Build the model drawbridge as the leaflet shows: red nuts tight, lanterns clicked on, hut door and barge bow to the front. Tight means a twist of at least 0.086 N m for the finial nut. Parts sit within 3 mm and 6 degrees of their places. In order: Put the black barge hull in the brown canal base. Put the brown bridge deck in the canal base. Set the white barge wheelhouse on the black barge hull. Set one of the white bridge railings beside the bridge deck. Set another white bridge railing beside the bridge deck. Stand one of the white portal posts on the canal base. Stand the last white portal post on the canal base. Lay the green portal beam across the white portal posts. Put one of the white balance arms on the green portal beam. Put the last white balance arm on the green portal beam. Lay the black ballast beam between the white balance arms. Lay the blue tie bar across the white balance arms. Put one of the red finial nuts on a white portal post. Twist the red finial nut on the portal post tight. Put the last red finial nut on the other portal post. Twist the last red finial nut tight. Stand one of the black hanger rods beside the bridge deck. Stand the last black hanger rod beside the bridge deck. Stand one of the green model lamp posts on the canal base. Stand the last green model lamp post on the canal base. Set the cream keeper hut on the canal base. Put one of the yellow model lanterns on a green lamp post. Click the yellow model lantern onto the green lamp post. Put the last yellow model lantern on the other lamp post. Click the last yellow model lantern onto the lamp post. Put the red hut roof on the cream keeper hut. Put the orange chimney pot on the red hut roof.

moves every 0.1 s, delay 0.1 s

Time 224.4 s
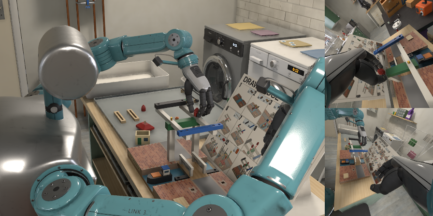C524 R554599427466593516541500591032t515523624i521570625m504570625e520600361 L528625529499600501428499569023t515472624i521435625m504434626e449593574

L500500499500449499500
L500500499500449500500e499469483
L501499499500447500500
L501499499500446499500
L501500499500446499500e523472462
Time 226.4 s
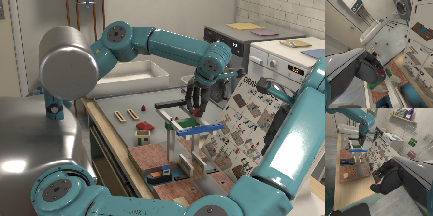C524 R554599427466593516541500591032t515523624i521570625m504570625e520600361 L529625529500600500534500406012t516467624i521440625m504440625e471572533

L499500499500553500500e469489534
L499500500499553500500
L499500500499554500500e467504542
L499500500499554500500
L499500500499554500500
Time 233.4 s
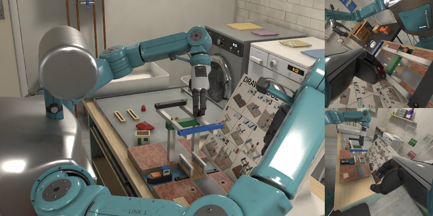C524 R554599427466593515541500591032t515523624i521570625m504570625e520600361 L528625529500600499504501600012t516468624i522440626m504442625e467598563

L500499500502519501500t500499500i500501500m500501500
L500500501502505501500t500501500i500499500m500499500
Lt500501500i500498500m500498500
Lt500502500i500498500m500497500
L500500500500500500500t500502500i500498500m500497500
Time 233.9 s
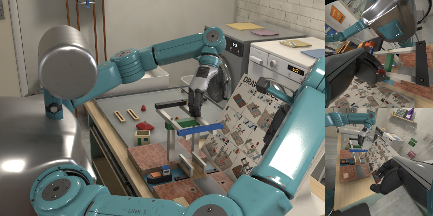C524 R554599427466593515541500591032t515523624i521570625m504570625e520600361 L528625529500600500538500592015t516470624i522438626m504440625e475597553

Lt500503500i500497500m500497500
Lt500501500
Li500498500m500497500
hold
L500499500500492500500
L500499500500478500500
L500500500500464500500e471499533
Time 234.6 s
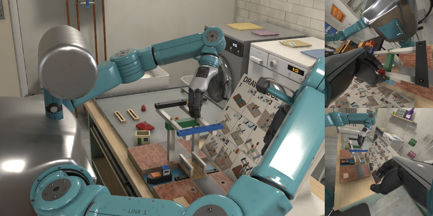C524 R554599426466593516541500591032t515523624i521570625m504570625e520600361 L528625529500600500534500594022t516472624i522434626m504435625e474598555

L499500500500455500500t499501500
L499500499500450500500
L500501499499448499500e458492529
L500500499499448499500
L499499499499449499500
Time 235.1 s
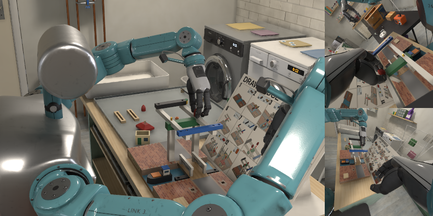C524 R554599427466593516541500591032t515523624i521570625m504570625e520599361 L528625529499600501454499589023t515472624i522434626m504435625e455596572

L500499499500449499500e474476503
L500500499500449499500
L500500499499449500500
L501500499499449500500e503469480
L501499499500448499500
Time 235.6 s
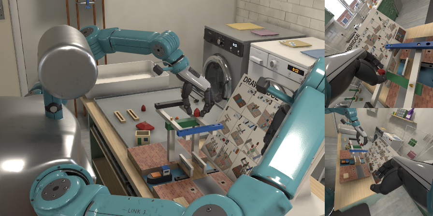C524 R554599427466593516541500591032t515523624i521570625m504570625e520599361 L528625529499600500401499513023t515472624i522434626m504435625e444583573

L501499500500448499500
L501500500500448500500e524475463
L501500500500448500500
L501500499501449500500e530485457
L501500499501449501500
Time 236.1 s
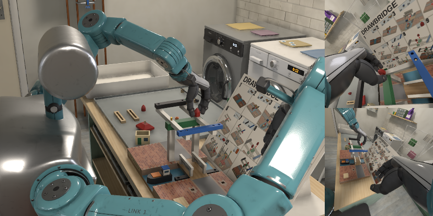C524 R554599427466593515541500591032t515523624i521570625m504570625e520600361 L528625529500600499433500426023t515472624i522434626m504435625e453569555

L501500500500448501500
L500501500500448500500e530507463
L500501500500450500500t500495500i500507499m500505500
L500500499500453500500
L500500500500465501500t500495500m500505500
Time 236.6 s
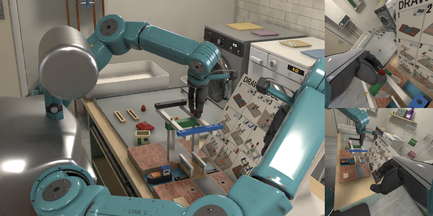C524 R554599427466593515541500591032t515523624i521570625m504570625e520600361 L529625529500600500523500403021t515472624i522436626m504436625e469570535

L500501500500484501500t500501500i499500500m500505500
L500501500501496500500t501501500m500505500
Lt501496499i499501500m501500500
L501501500500508500500t501489498i500505499m500500499
L501501500500522500500t501488497i500506498e488488508
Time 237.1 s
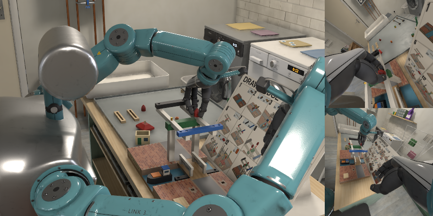C524 R554599427466593515541500591032t515523624i521570625m504570625e520600361 L528625529500600500553500415015t515470625i521439625m504442626e474575530

L500500500500535500500i500507497m500503498
L499500500499544500500t500490497i500508497
L499500500499549500500t501489496i499509497m501504498e471487531
L499500500500550500500t501487496i499510497
L499500499500549500500t501486496i499511497m500504499
